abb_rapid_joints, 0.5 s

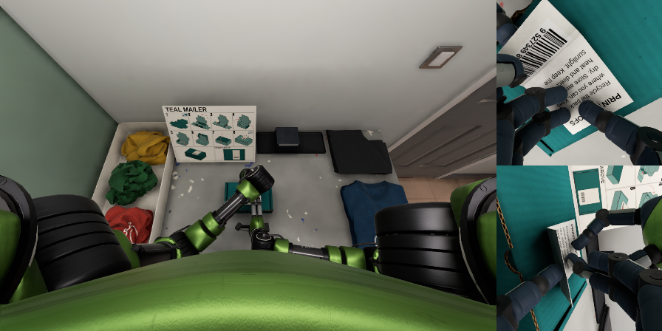R joints -81 -31 115 -29 -76 85, 290 -27 105, 93 7 -35, 36 -6 93, 24, tips 0 -25 146, 12 16 146, -12 16 146. L joints -47 -4 104 -33 -97 -91, 360 -24 79, -4 -14 -99, 70 70 -13, 8, tips 0 8 141, 12 -19 145, -12 -15 146. Torso joints 719. Base. Head 0 65. Camera 92 -1 903, 43 0 -90, 0 -100 0
T_ROB_R: MoveAbsJ [-81.4,-30.9,115.4,-28.7,-75.8,85.2], vmax, fine, tool0;
T_ROB_R: g_MoveTo 24.0;
T_ROB_R: Set_thumb [0.0,-24.7,146.1];
T_ROB_R: Set_index [11.5,16.3,146.4];
T_ROB_R: Set_middle [-11.5,16.4,146.2];
T_ROB_L: MoveAbsJ [-47.5,-4.1,104.5,-32.8,-96.9,-91.1], vmax, fine, tool0;
T_ROB_L: g_MoveTo 8.3;
T_ROB_L: Set_thumb [0.0,8.2,140.9];
T_ROB_L: Set_index [11.5,-19.4,144.6];
T_ROB_L: Set_middle [-11.5,-15.1,145.6];
Set_torso [719.2];
Set_base [0.0,0.0,0.0];
Set_head [0.1,64.8];

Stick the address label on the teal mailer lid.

T_ROB_R: MoveAbsJ [-85.5,-31.6,116.6,-28.6,-77.7,88.2], vmax, fine, tool0;
T_ROB_R: g_MoveTo 5.0;
T_ROB_R: Set_thumb [0.0,-6.8,140.7];
T_ROB_R: Set_index [11.5,16.2,146.5];
T_ROB_R: Set_middle [-11.5,17.5,146.8];
T_ROB_L: MoveAbsJ [-47.6,-4.4,103.4,-33.1,-95.6,-90.2], vmax, fine, tool0;
T_ROB_L: g_MoveTo 16.2;
T_ROB_L: Set_thumb [0.0,15.4,144.2];
T_ROB_L: Set_index [11.5,-18.4,146.6];
T_ROB_L: Set_middle [-11.5,-16.0,145.6];
Set_base [-0.2,0.0,0.0];
Set_head [0.1,64.6];
